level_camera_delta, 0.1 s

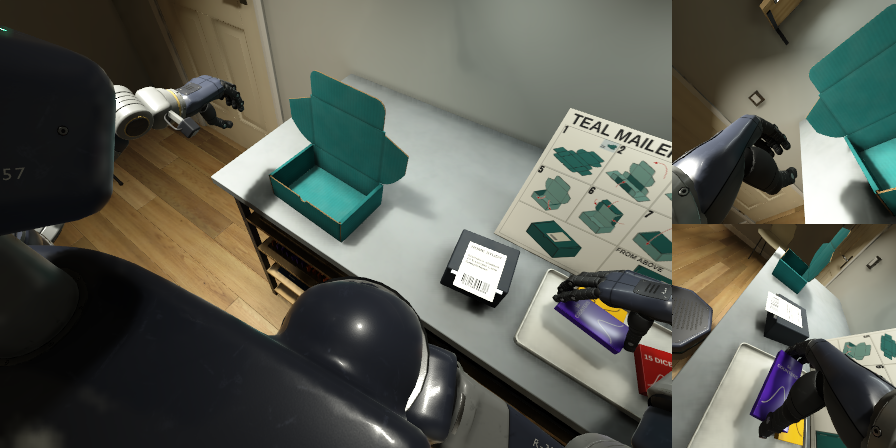R 435 594 222, 0 100 0, -66 0 75, 96, tips 16 -14 122, 21 107 123, 4 106 125, -12 106 122, -28 102 104. L -245 466 656, 27 87 42, -47 50 -73, 28, tips 15 -25 124, 21 -68 126, 4 -68 125, -12 -69 121, -28 -71 109. Base. Camera 1505, -2 80 59, 100 3 0

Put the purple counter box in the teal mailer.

R464470520500499500495t500524505i500487504m500494501r501496501l500501500 L500500500500500500501t500500500i500500500m500499500r500500500l500499500 B500500500
